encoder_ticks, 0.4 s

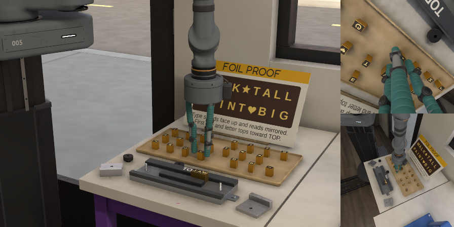R joints -49 -6 67 111 3 1 34, 350 382 34, 0 1 -100, 29 -96 0, 31. Torso joints 866. Camera 1333 -431 587, -77 55 -34, 58 81 -1
1491,1984,2816,3310,2079,2064,2438,31,866

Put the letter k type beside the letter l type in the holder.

1495,1978,2828,3301,2090,2059,2431,16,866
